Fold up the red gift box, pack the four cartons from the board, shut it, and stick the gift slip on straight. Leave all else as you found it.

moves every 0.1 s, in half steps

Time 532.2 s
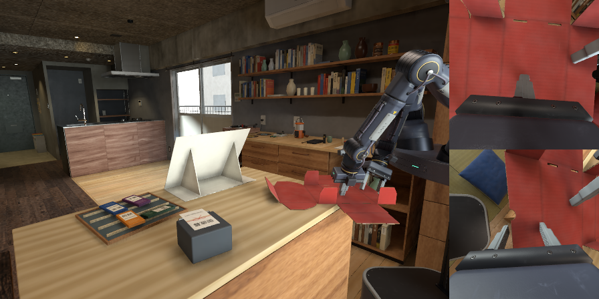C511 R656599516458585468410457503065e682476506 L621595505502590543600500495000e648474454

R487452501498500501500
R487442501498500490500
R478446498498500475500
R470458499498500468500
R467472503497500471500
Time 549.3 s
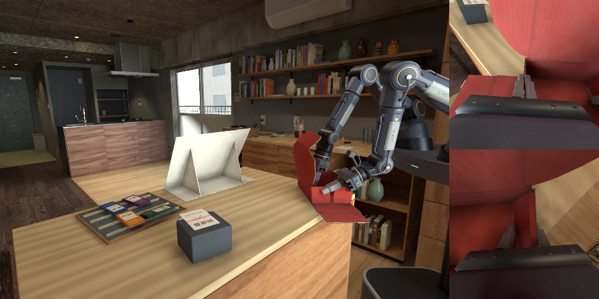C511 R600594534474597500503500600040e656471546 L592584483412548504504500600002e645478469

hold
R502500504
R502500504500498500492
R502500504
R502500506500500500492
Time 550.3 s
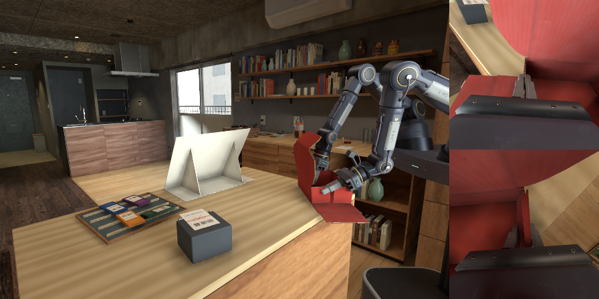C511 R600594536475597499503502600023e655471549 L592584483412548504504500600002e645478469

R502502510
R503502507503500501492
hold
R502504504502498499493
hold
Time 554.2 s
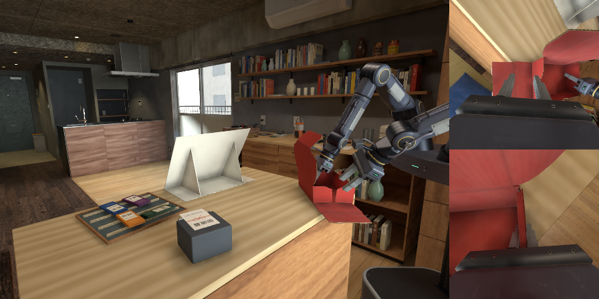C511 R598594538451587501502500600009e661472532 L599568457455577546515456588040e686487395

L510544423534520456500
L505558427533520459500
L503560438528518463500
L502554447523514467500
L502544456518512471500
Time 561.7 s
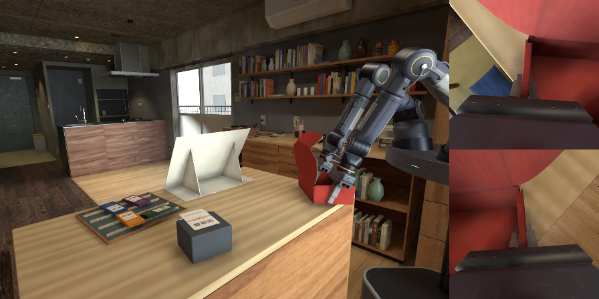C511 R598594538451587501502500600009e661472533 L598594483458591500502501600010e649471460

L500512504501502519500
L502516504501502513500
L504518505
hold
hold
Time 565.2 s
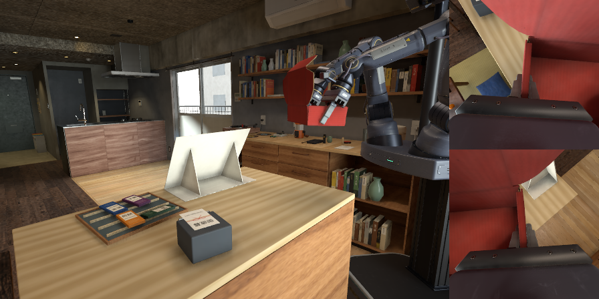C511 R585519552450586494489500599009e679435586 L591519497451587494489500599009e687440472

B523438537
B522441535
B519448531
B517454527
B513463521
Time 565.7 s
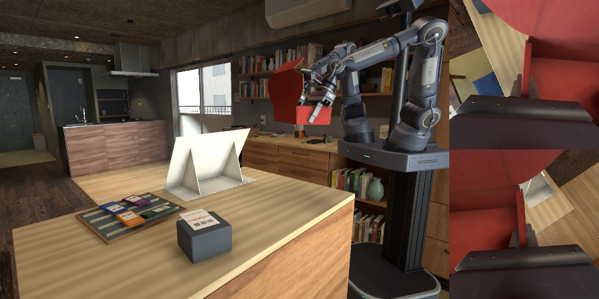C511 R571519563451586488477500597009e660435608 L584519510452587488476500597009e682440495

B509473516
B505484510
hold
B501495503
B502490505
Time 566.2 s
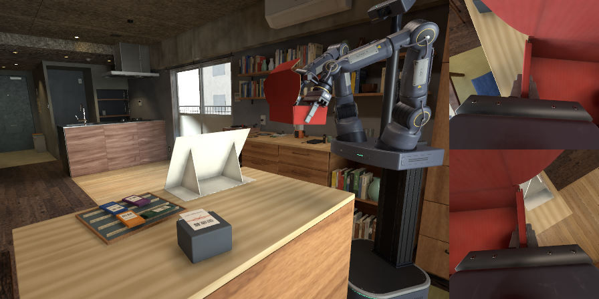C511 R567519565451586486473500596009e654435614 L582519512453587487473500596009e681440502

B503481510
B504475513
B506469517
B507463520
B508456524
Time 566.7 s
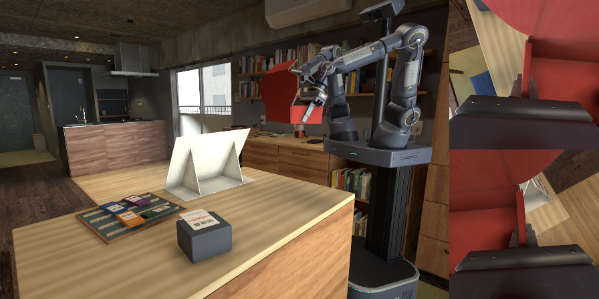C511 R562519570452586484468500595009e647435624 L580519518453587484468500595009e679440514

B509451526
B510448528
B512442531
B513438534
B513434535
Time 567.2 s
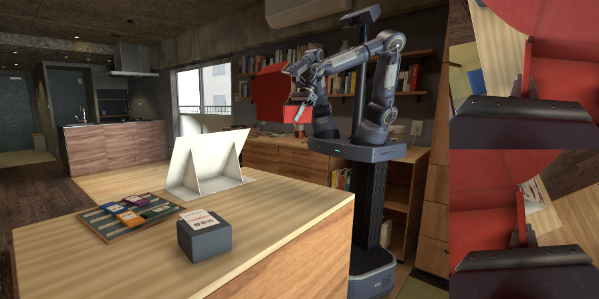C511 R551519581454586479458500591009e629435644 L574519531455587479458500591009e673440537

B513432536
B514431537
B514429539
B515428539
B515426540
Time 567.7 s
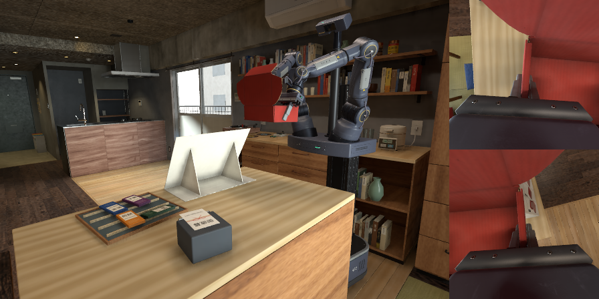C511 R535519593458586472445500584009e603435666 L565519547459587473445500584009e662440567

B515428539
B514430538
B513432536
B513432536
B513435535
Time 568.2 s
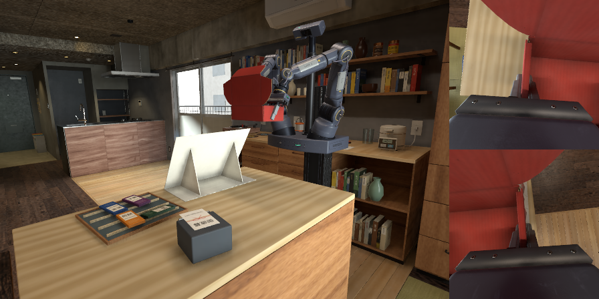C511 R517519603462586467434500575009e575435684 L553519561463587467434500575009e647440595

B512441532
B511444531
B510448528
B509453525
B508459522
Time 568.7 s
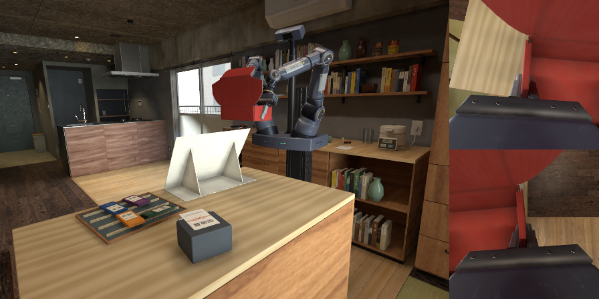C511 R502519608466586463426500568009e551435696 L542519571467587463426500568009e632440614

B507464520
B505471516
B504477512
B503484508
B502491505
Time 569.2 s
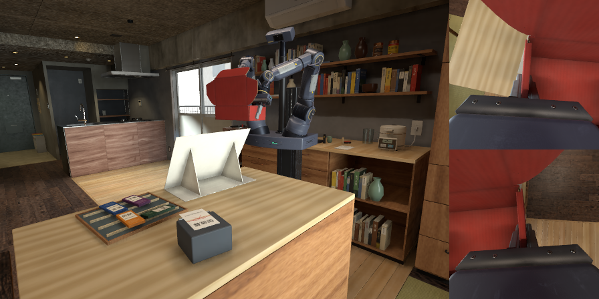C511 R494519611468586461423500564009e539435700 L537519576469587462423500563009e624440624

B501495503
B502492504
B505484509
B508473515
B511464519
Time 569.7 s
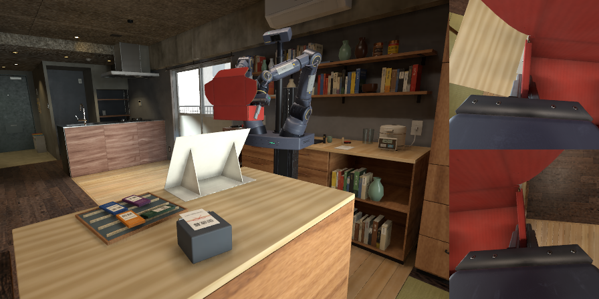C511 R491519610469586460421500561009e532435701 L535519576470587461421500561009e620440627

B514455524
B516448528
B518442532
B520438534
B521435535
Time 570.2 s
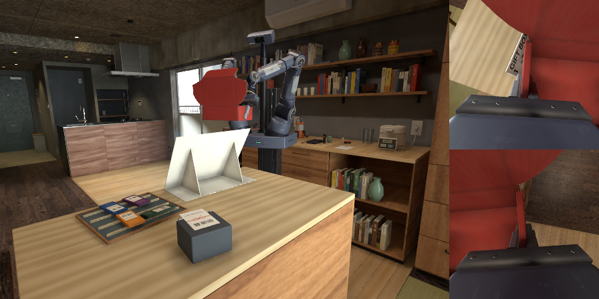C511 R476519610473586457416500554009e505435705 L523519581474587458416500553009e600440641

B520436535
B521435536
B520438534
B519441532
B516447528
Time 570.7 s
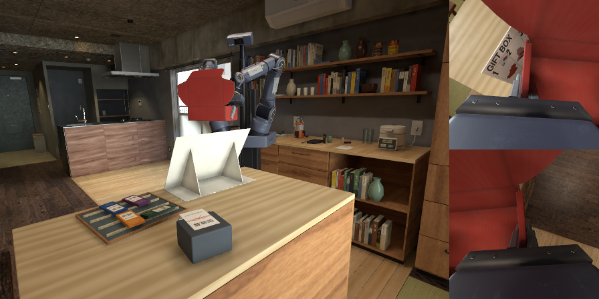C511 R453519607479586454409500541009e473435706 L504519585480587455409500541009e575440654

B514454525
B512462521
B510470517
B506481511
B503490506
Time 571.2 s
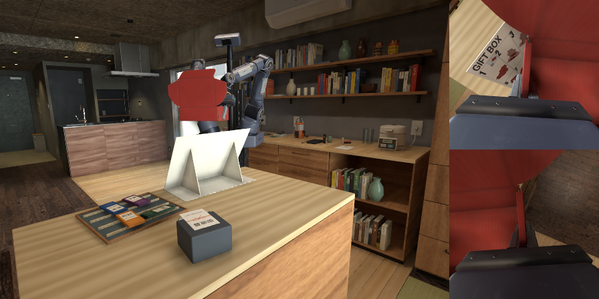C511 R443519605483586452406500534009e455435704 L494519586484587454406501534009e561440660

B503495503
B507492505
B515484511
B523477517
B530470522
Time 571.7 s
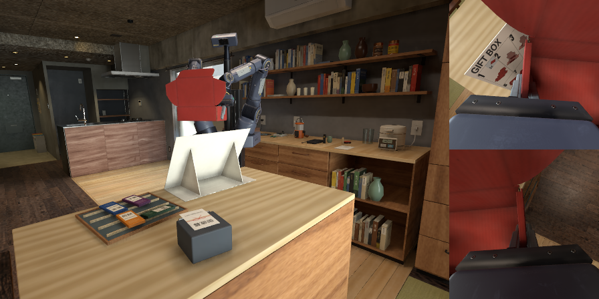C511 R439518600484586452405500531009e447435699 L492519582485587453405500531009e555440658

B535465526
B539461529
B544456534
B546454534
B550451537
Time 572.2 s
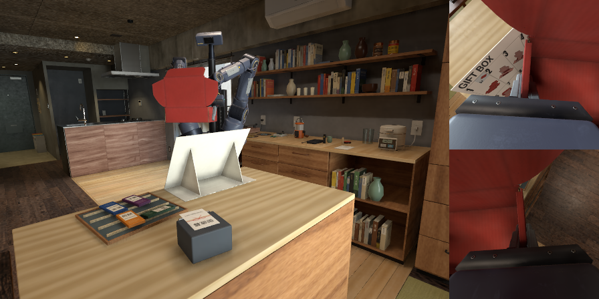C511 R427519579490586450402500520009e424435679 L481519568490587452402500520009e535440651

B549452536
B547453535
B545455534
B542458531
B539461529
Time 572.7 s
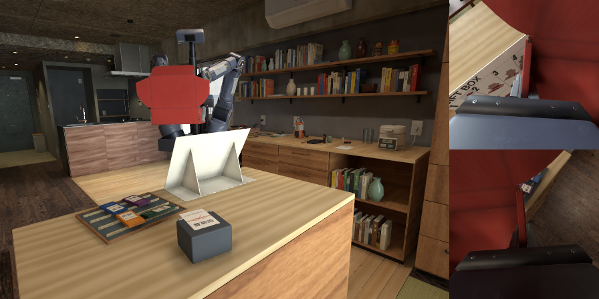C511 R415519554496586450400500508009e399435653 L470519550497587451400500507009e514440640

B533467525
B526473520
B520480515
B513487510
B506494504
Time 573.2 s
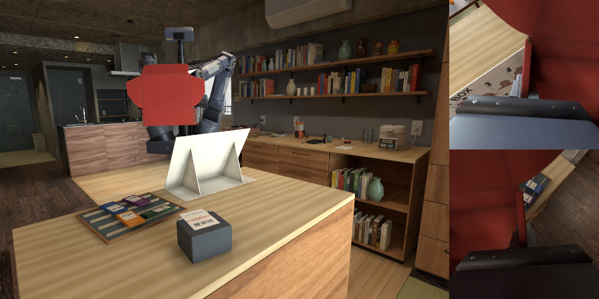C511 R410519540500586449400500501009e388435638 L466519540500587451400500501009e503440633

B502496502
B504491505
B509484510
B514477514
B517472517
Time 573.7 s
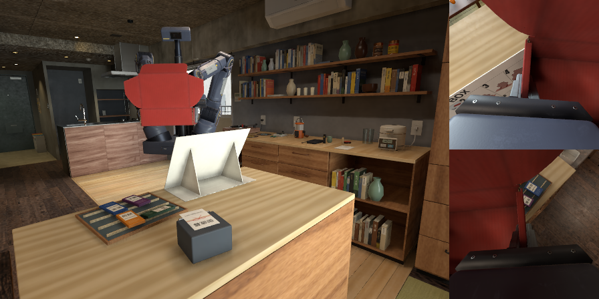C511 R408519536501586449400500498009e383435633 L463519538501587451400500498009e498440630

B521466521
B523461525
B526456528
B530451531
B533446533
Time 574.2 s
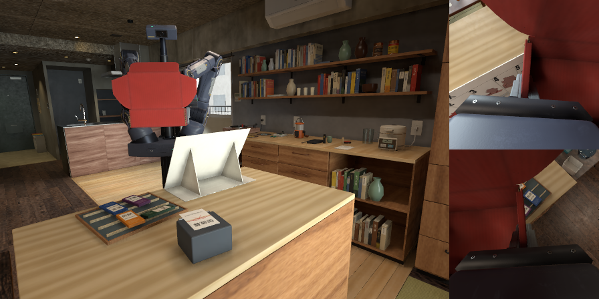C511 R402519524505586450401500490009e366435615 L456519530505587451401500489009e480440624

B534444535
B536442537
B537440538
B538438539
B539438539
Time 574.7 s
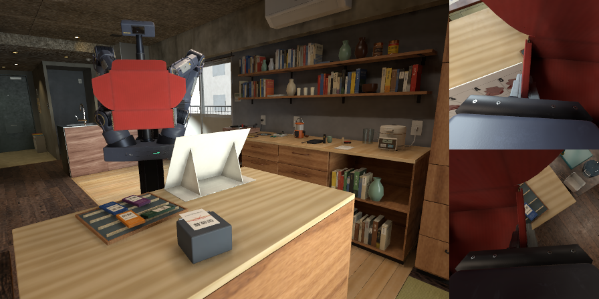C511 R391519499513586451403500475009e344435588 L445519513513587452403500475009e457440612

B539437539
B537440537
B536442537
B535444536
B533446534
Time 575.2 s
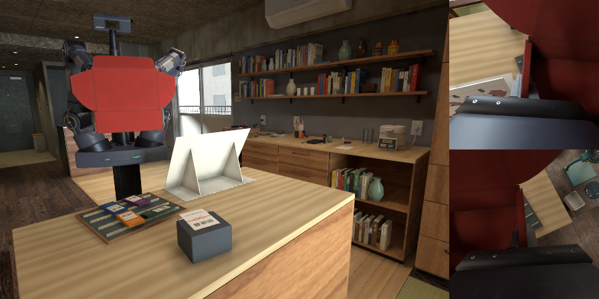C511 R386519475520586453408500461009e327435556 L436519497519587455408500461009e434440596

B530451531
B529453529
B525458526
B521465522
B518471519
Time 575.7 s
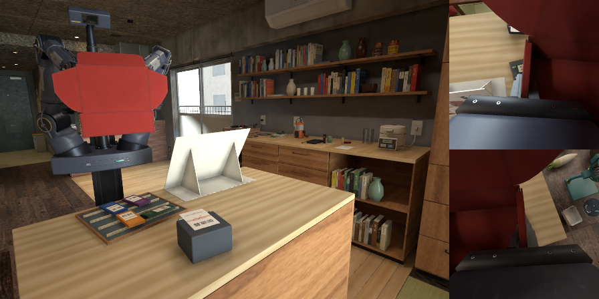C511 R383519457524586456412500452009e316435531 L431519483524587457412500452009e420440582

B514477514
B510482511
B506489507
hold
hold
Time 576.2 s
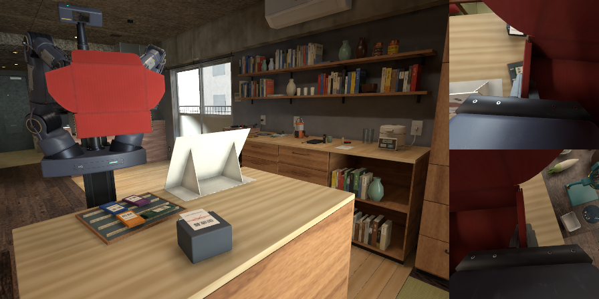C511 R383519451526586457414500449009e313435523 L430519479525587458414500449009e415440577

hold
hold
hold
R498498501500500500500 L498498501500500500500 B501499500
B509494502
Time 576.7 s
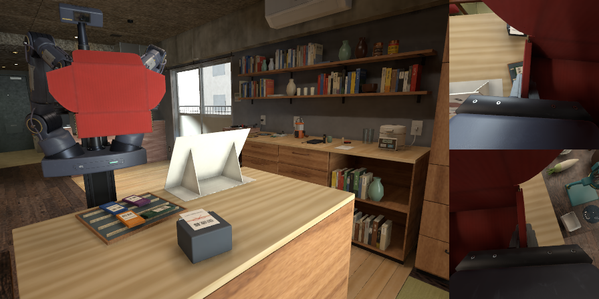C511 R383519451526586456414500449009e314435523 L431519479525587458414500449009e415440577

B521485505
B533476508
B539471509
B539471509
B531477507
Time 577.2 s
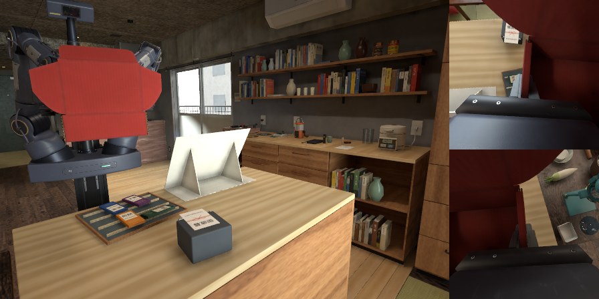C511 R384519431527586458415500447009e313435502 L431519460526587459415500447009e413440559

B519486505
hold
hold
hold
hold
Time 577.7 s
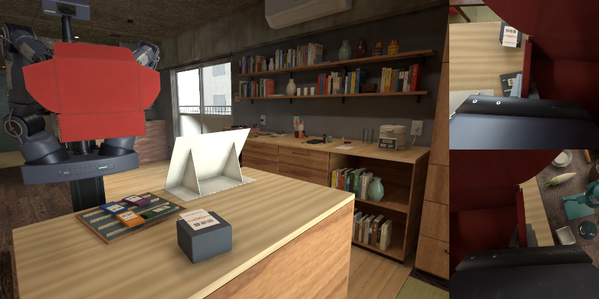C511 R385518428527586457416500446009e313435497 L431518457527587458416500446009e412440555

hold
hold
R497498503
hold
hold
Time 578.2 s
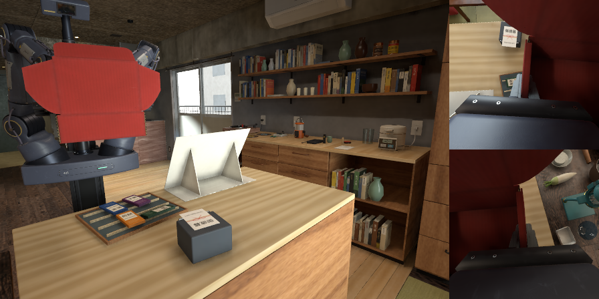C511 R385519427527586457416500446009e313435496 L431519457527587459416500446009e412440554

hold
R511530468 L511530468
R521560435 L523560435497500499500
R527578418503500501500 L526578416
R524574421 L524572421
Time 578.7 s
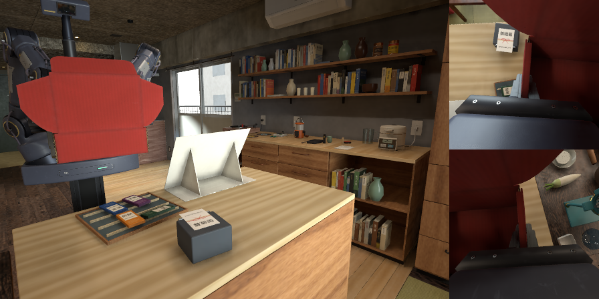C511 R390531413527587458416500446009e322441487 L436532443526587459416500446009e417446541

R520570427 L519568425
R520570427500502500500 L521568424
R522570426 L523570424
R522574426 L522572422
R520574427 L521572424
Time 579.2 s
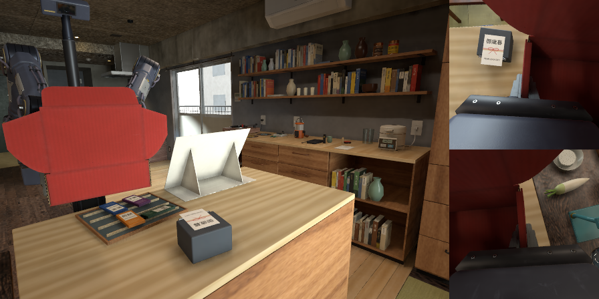C511 R396549395527587458416500446009e334458470 L442549425526587459416500446009e420462519

R520576432 L520574427
R518582439 L519582434
R516588450 L515588446
R512596465 L513596462
R507598480 L508596477e504586466
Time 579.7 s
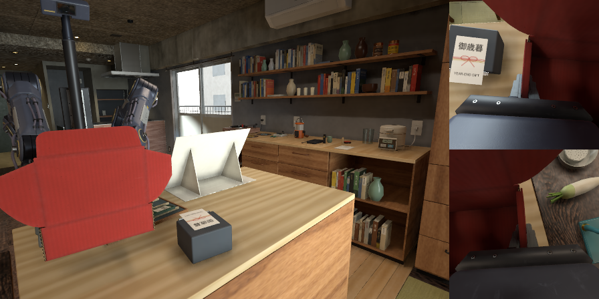C511 R401575379527587458416500446009e341481456 L447576409526587459416500446009e421486503

R504590490 L506590487497502499500
R503578497 L504578494
R502562499 L501562497
R500548500 L500548500
R499526503 L498526501
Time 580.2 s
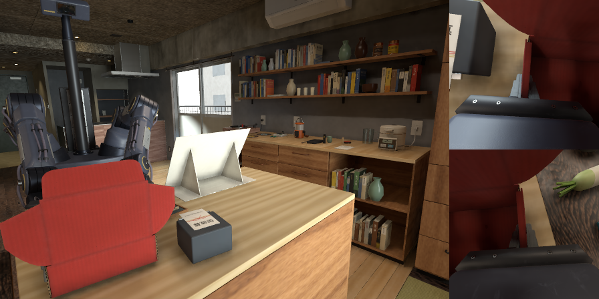C511 R402593377527587458416500446009e344497452 L448593407526587458415500447009e421501498

hold
R499504503
hold
R499504503497500499526 L498504501497500497526
hold
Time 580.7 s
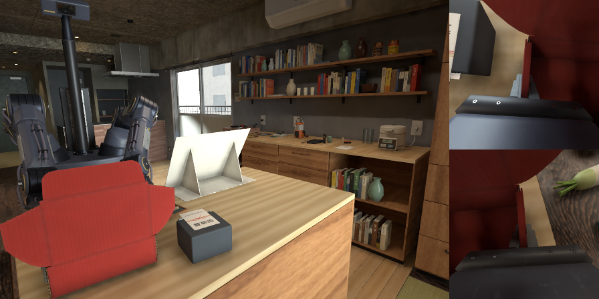C511 R402593378527587458416500446009e344498452 L448593407526587459416500447009e421502498

hold
L498504501
hold
hold
hold
R499504503500500500500
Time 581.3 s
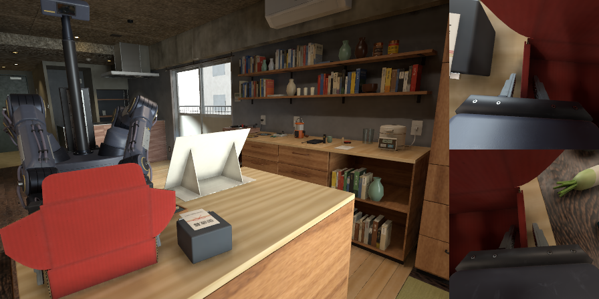C511 R402593378527587458416500446035e344498452 L448593407527587458415500447035e421502498

hold
hold
R497496503 L498496505
R492466512 L491452515
R487430520 L485404528
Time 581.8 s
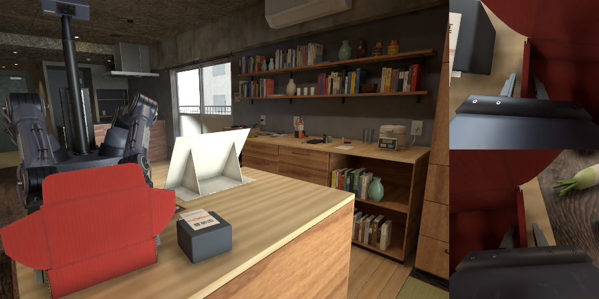C511 R401593378526587459416500446035e344495452 L448593407526587458415500447035e421498499

R485404528 L482376546500500500500
R485412536 L483386565503500503500
R488436555500496500500 L490404582506500504500
R490460575501492502500 L493416595509500505500e521414578
R492476592501490502500 L493420604511500506500
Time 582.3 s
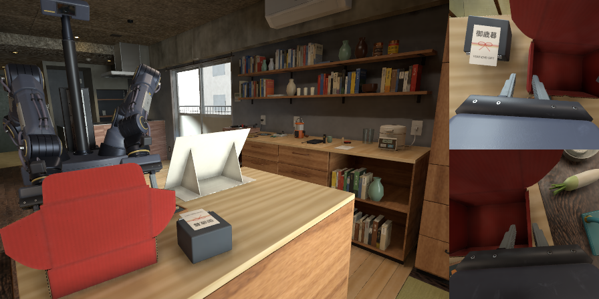C511 R398573388528587459417500445035e341472461 L444565423525588460415500447035e423469515

R493486595501490502500 L493422606511500506500
R495492593501490502500 L492422607511500506500
R495492595500490500500 L491422610509500507500
R493492595502490499500 L489428610509500507500
R493494594503488501500 L482432611511500506500
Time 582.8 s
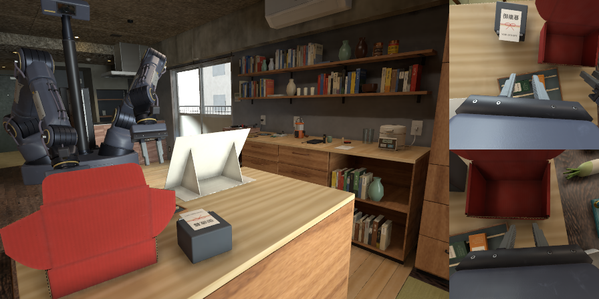C511 R397570416531587462423500436035e341460475 L442543453520593468415499447035e423450541

R493496595503488501500 L475436614511500506500
R493498594501490502500 L471444615510500504500
R495500593501490502500 L466450618509500505500
R493504595500490500500 L460456620509500507500
R493510594500490500500 L465464622509500507500
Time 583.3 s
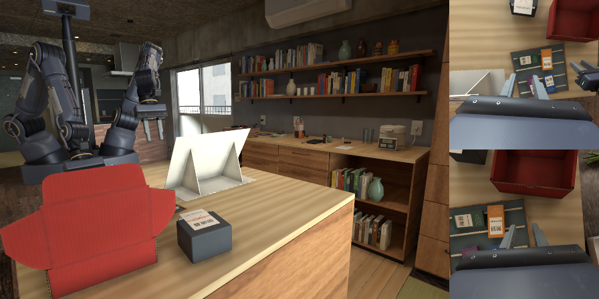C511 R395570439534588466429500430035e343453490 L436530481516595474416500446035e412438568

R493514594503490501500 L477470624509500505500
R493516594503488501500 L495480627508500503500
R493516594501488502500 L511490629508500503500
R494518591500490500500 L525500626506500504500
R495518584502490499500 L530502615505500502500
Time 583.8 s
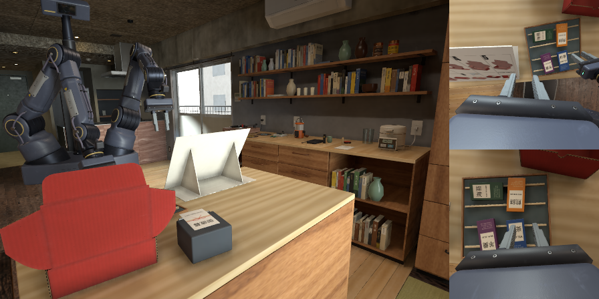C511 R394574466537588470437500422035e347452507 L435525517512597481416500446035e392434590

R494510554 L517502573
R496504521 L503500529503500501500
hold
hold
hold
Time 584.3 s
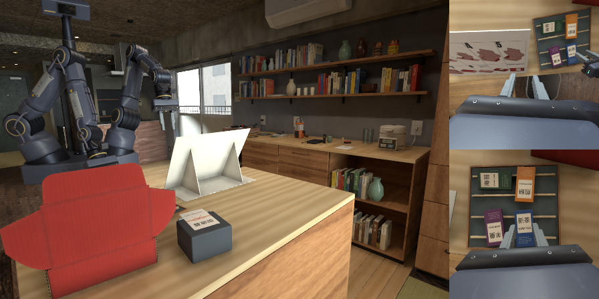C511 R393576473537588472439500421035e348453511 L437525526511598482416500446035e387434593

hold
R496498500
L498498501
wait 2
L496498502
hold
R496504502500500500537
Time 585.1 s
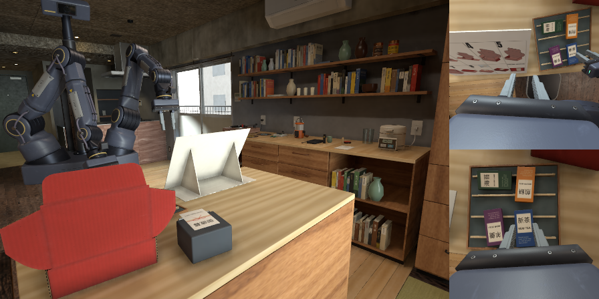C511 R393576473537588472439500421035e347452511 L438525527511598482416500446035e387434593

R496516502
R496534502
R495550504
R495558504
R497560503
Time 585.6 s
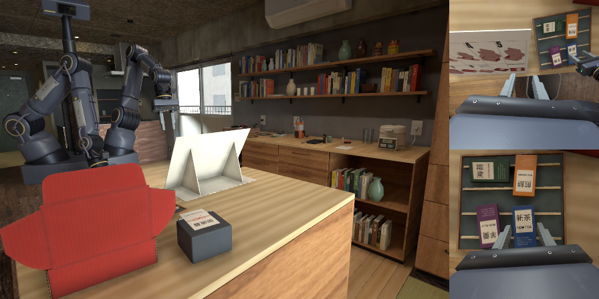C511 R393586473537588472439500421062e355460510 L438525527511598482416500446035e387434593

R498544501
R496520502
hold
hold
hold
